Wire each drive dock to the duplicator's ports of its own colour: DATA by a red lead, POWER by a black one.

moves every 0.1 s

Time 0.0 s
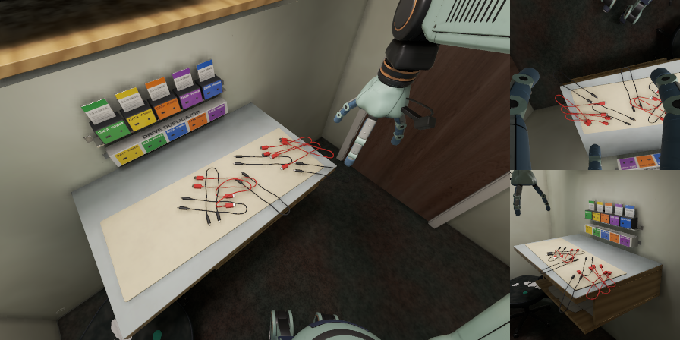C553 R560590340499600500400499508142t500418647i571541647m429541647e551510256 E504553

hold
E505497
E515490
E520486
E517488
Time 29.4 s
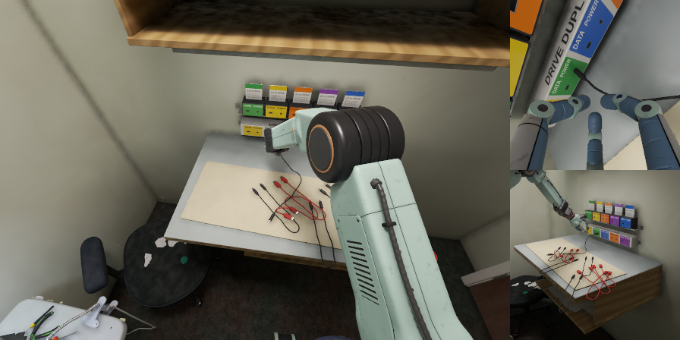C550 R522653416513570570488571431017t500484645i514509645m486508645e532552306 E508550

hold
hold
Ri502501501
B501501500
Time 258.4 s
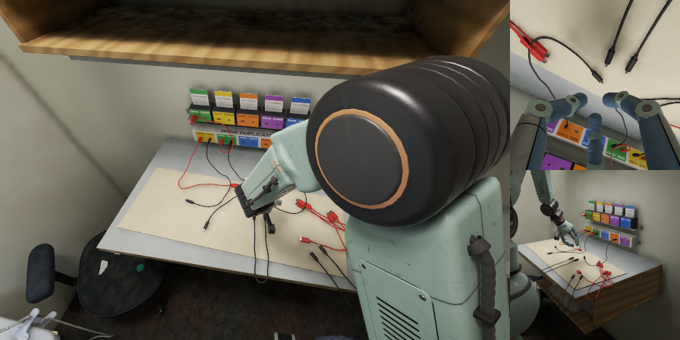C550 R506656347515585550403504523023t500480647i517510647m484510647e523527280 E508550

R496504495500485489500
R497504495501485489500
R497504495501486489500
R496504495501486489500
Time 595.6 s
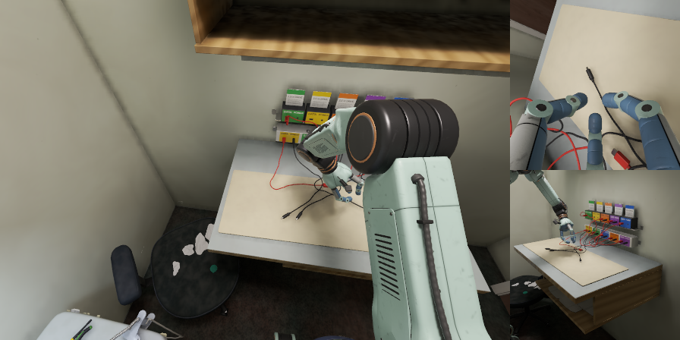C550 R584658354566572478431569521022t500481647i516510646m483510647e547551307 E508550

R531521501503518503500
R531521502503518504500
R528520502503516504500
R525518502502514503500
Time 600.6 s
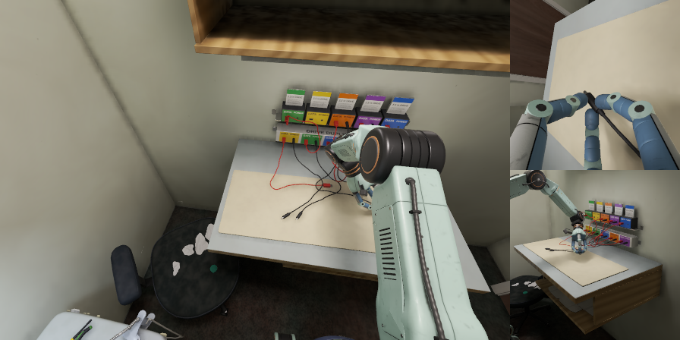C550 R607668350560564452450577540012t500481647i511503645m489501644e561570315 E508550

Ri488497495m513497494
Ri480493486m521494486
hold
Rm520497488
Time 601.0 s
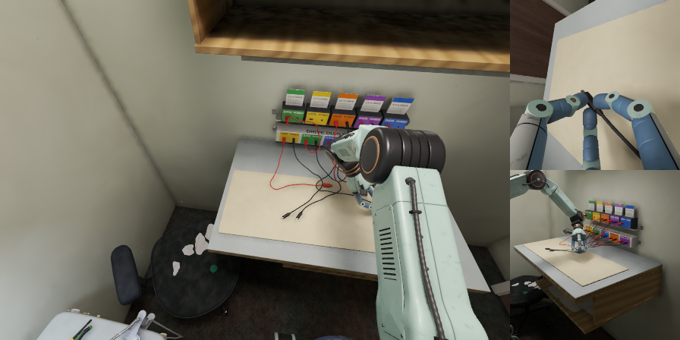C550 R607668350560564452450577540011t500481647i511500644m490498643e561569315 E508550

Ri481497489m519499490
Rm519500490
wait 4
R500510500
R500519500
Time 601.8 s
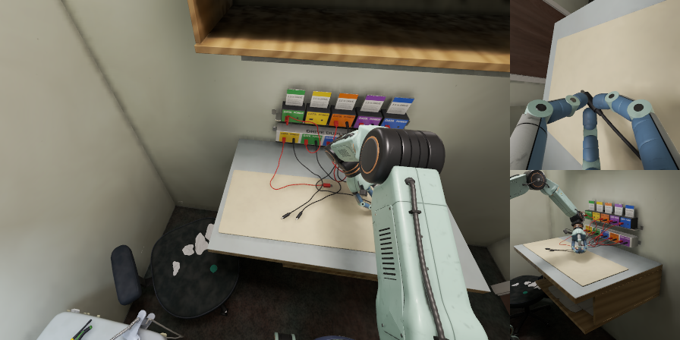C550 R607669350560564452450577540011t500481647i511499643m490498643e561571316 E508550

R500521500
R500517500
R500512500
R500508500
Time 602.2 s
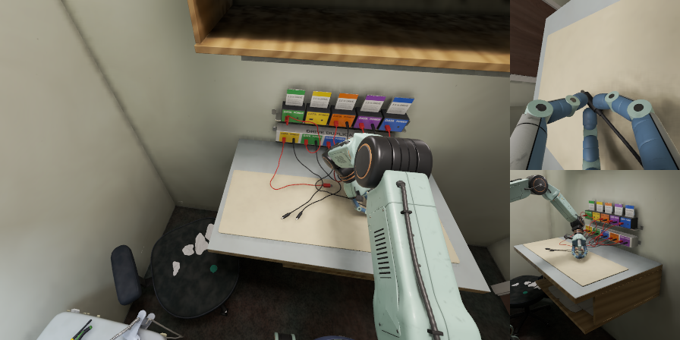C550 R607676350560564452450577540011t500481647i511499643m490498643e561576318 E508550

R500505500
R500503500
hold
hold
Ri486496492m513497493
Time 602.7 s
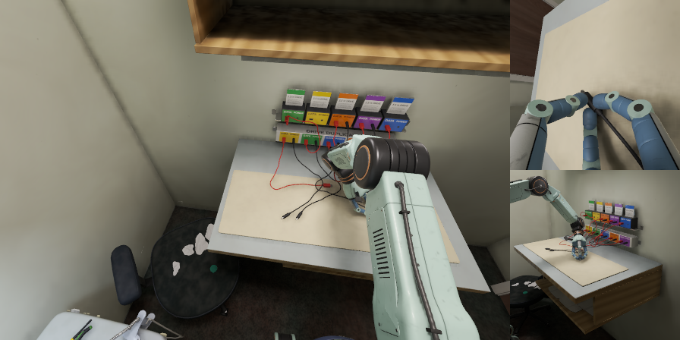C550 R607678350560564452450577540011t500481647i511499643m490498643e561577318 E508550

Ri495499498m505500498
Rt500499500i501501500m499501500
Rt500497500i502502500m498502500
Rt500499500m499502500
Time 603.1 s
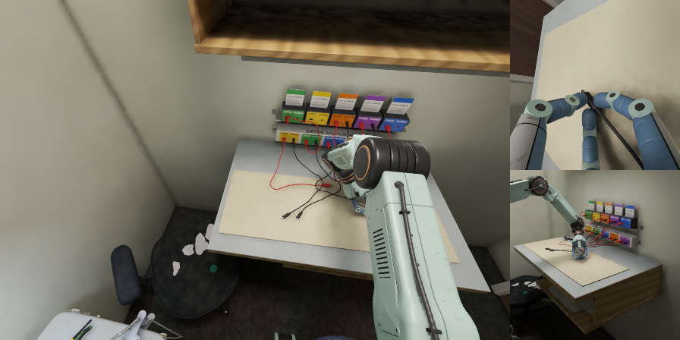C550 R607678350560564452450577540015t500479647i513500644m488498643e561577318 E508550

hold
Ri502503501m498503501
Rt500501500i503506502m496506502
Ri503507503m496508503
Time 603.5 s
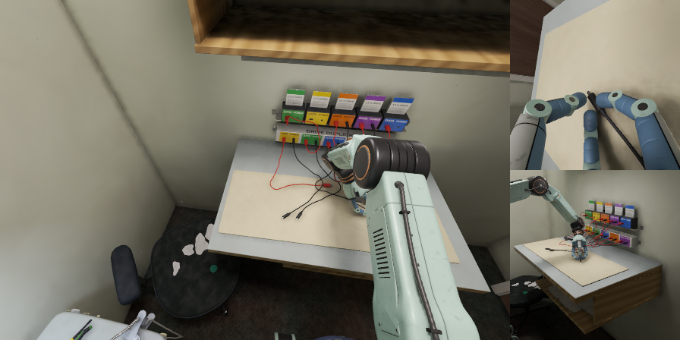C550 R607678350560564452450577540017t500479647i514503644m486502644e561577318 E508550

Ri502506502m497507503
Ri502504501m498505502
R501500499
hold
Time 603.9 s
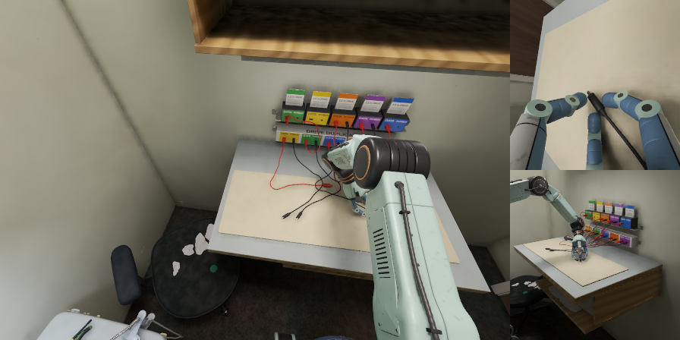C550 R607678350560564452450577540023t500480647i517509646m483509647e562577318 E508550

R501501499
R501502499
R501503499
hold
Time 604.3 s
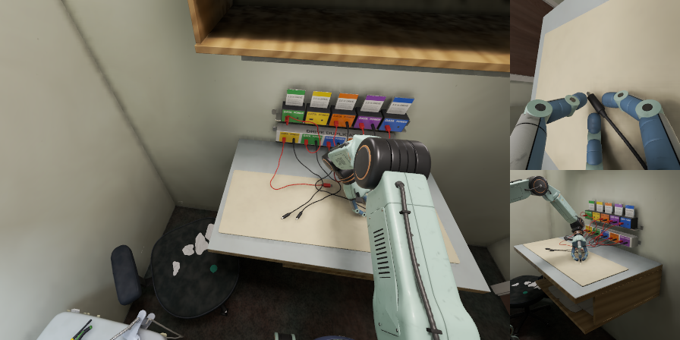C550 R607678349560564452450577540023t500480647i517508646m483508646e562577318 E508550

Ri500502501m499502500
Ri500503501m499503500
R501502500m499504501
Ri501504502
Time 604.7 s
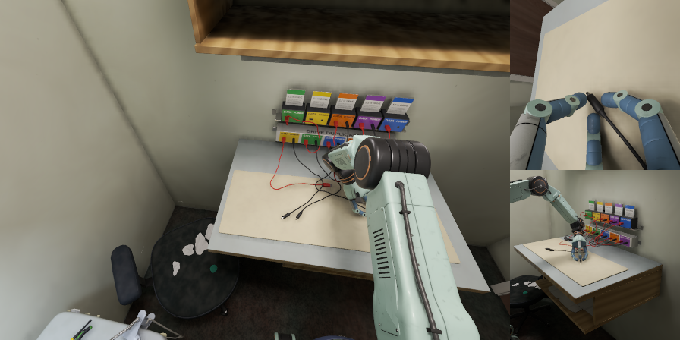C550 R607678349560564452450577540022t500480647i517508646m483508646e562578318 E508550

hold
Ri501505502m499505502
hold
Ri501506501
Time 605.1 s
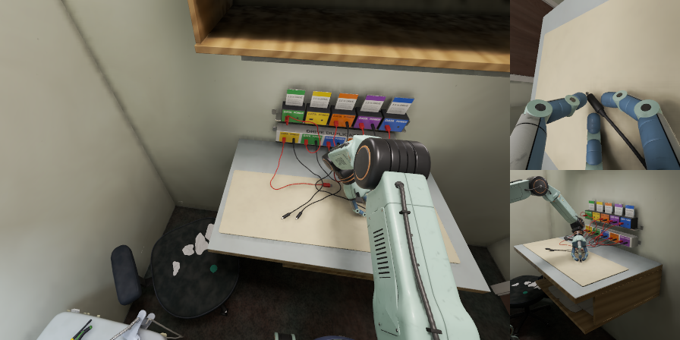C550 R607678350560564452450577540022t500480647i517508646m483508646e562578318 E508550

Rm499506501
hold
Ri501507502
Rm499507501
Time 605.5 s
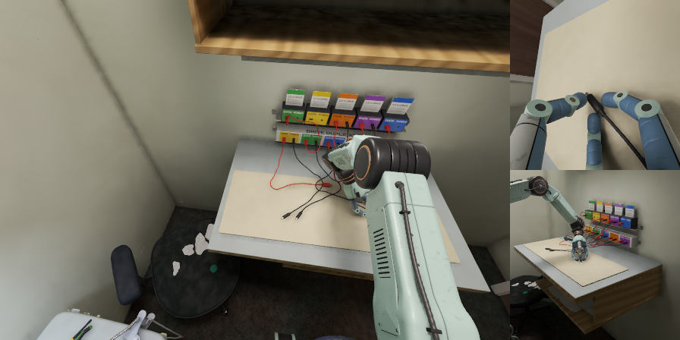C550 R607678350560564452450577540023t500480647i517508646m483509646e562578318 E508550

hold
hold
R500501499i502507501
R500500499
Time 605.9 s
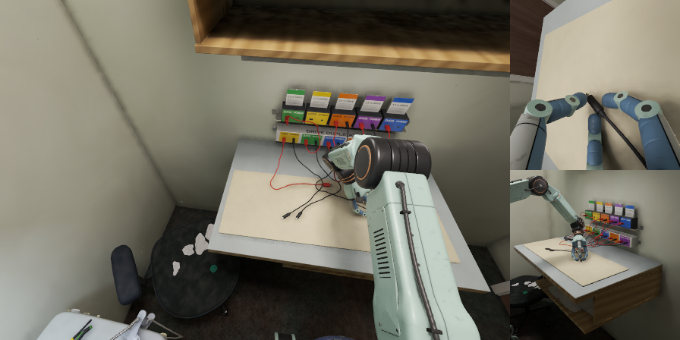C550 R607678349560564452450577540024t500480647i516510646m482510646e562577318 E508550

R502500499m500506501
R504501498
R503503498
R502505498m499503501
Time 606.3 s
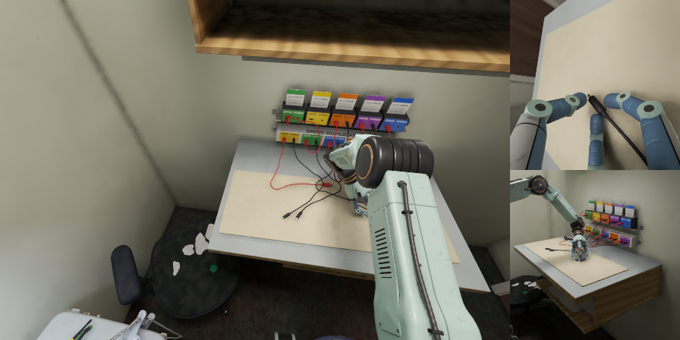C550 R608677349560564453450577540025t500480647i517512646m483512646e562576318 E508550

R502506499i502503502
Ri502503502m499503502
Rm498503502
hold
R502504498
hold
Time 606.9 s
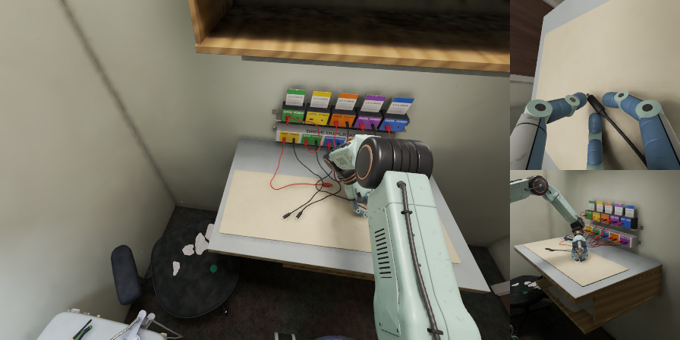C550 R608678349560564453450576540023t500480647i517510646m484510647e562577318 E508550

hold
hold
Rm497504502
hold
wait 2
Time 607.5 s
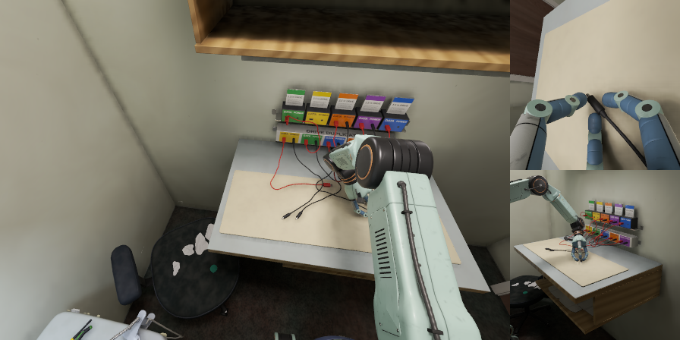C550 R608678349560564453450577540023t500480647i517509647m483509647e562577318 E508550

Ri502506502
hold
hold
Rm497505502
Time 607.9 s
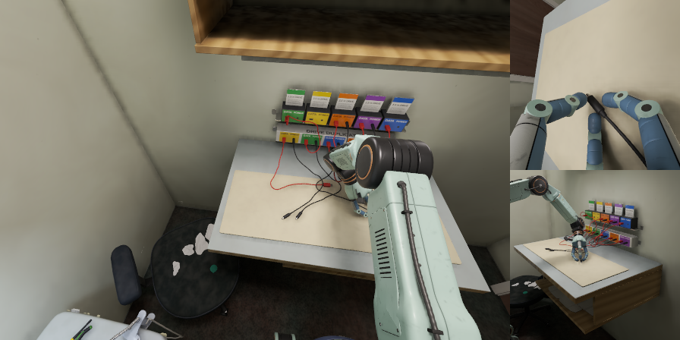C550 R608678349560564452450577540023t500480647i517509647m483509647e562577318 E508550

hold
Ri503507502m496506501
hold
hold
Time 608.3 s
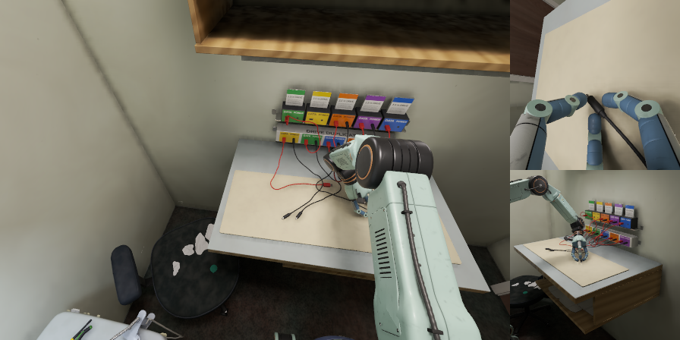C550 R608678349560564452450577540023t500480647i516509647m483509646e562577318 E508550

hold
hold
Ri504507502m497506502
hold
Ri504508502
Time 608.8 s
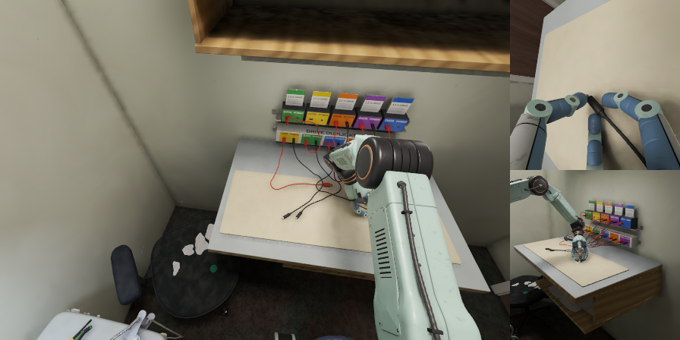C550 R608678349560564452450577540023t500480647i516509646m483510646e563577318 E508550

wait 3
Ri505508502
hold
Rm497506503
hold
Ri505508503
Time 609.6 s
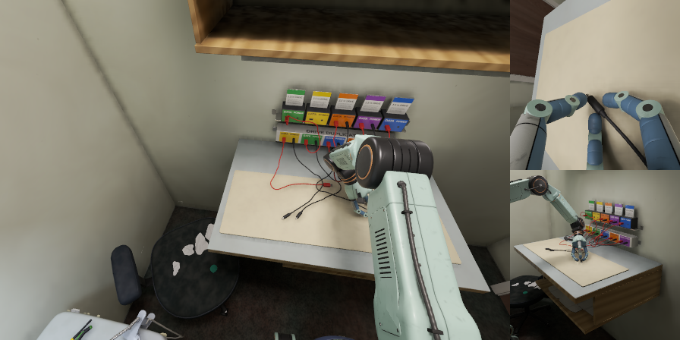C550 R608678349560564453450577540023t500480647i517510646m483510647e562577318 E508550

hold
hold
hold
hold
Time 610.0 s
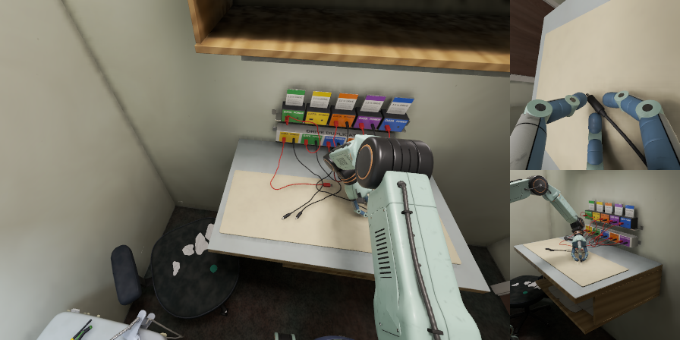C550 R608678349560564453450577540023t500480647i517510647m484510647e562577318 E508550

Rm496507502
hold
Rm495507502
R500503500
R499499501
